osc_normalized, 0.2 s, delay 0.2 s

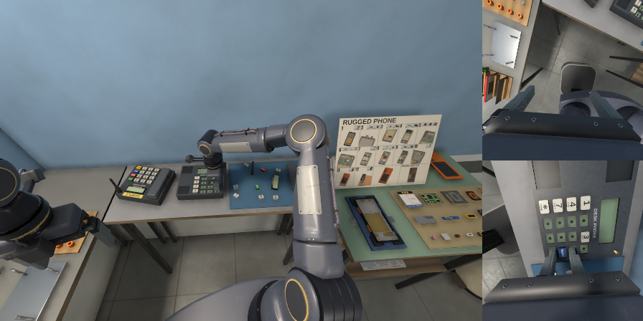R 543 -109 54, 0 0 -100, 95 -31 0, 25. L 300 232 289, 0 0 -100, 0 -100 0, 110. Base. Camera 48 -28 703, 65 -25 -72, -35 -94 0

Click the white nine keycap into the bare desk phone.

[0.006, -0.219, 0.207, -0.001, 0.002, -0.089, 0.55, 0.000, 0.003, 0.000, 0.000, 0.000, 0.000, -1.00, 0.000, 0.000, 0.000]
